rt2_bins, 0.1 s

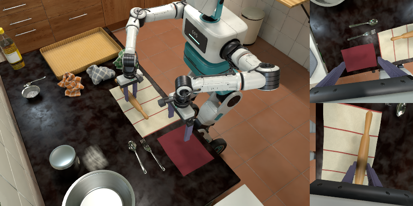R 530 9 824, 5 1 -100, 99 10 5, 38. L 444 369 951, 0 0 -100, 0 -100 0, 128. Base. Camera 834 911 1897, -29 -57 -77, -89 45 0

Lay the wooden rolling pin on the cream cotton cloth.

0 116 132 128 128 132 127 255 128 128 128 128 128 128 0 128 128 128
